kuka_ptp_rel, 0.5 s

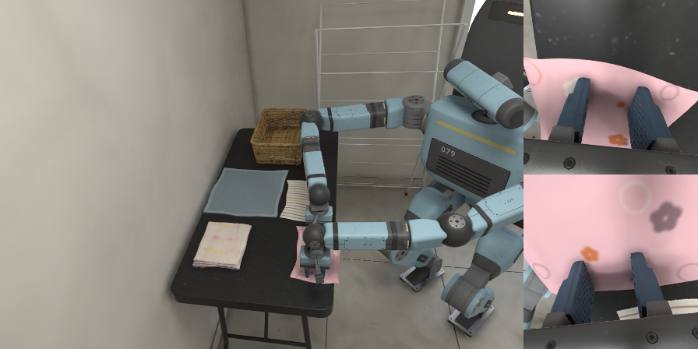R joints 86 41 -97 97 -94 80 11, 615 -232 753, 0 0 -100, 71 -71 0, 39. L joints 80 -15 -79 28 74 -87 -93, 754 -94 753, 0 0 -100, 71 -70 0, 40. Torso joints 103. Camera 1287 515 1783, -41 -69 -60, -82 57 -9

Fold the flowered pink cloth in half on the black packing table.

R: PTP_REL {A1 0.10, A2 -0.29, A3 -0.13, A4 -0.22, A5 -0.19, A6 0.30, A7 0.14}
R: GRIP(26.3)
L: PTP_REL {A1 0.05, A2 -0.18, A3 -0.01, A4 -0.40, A5 -0.10, A6 0.06, A7 -0.20}
L: GRIP(29.8)
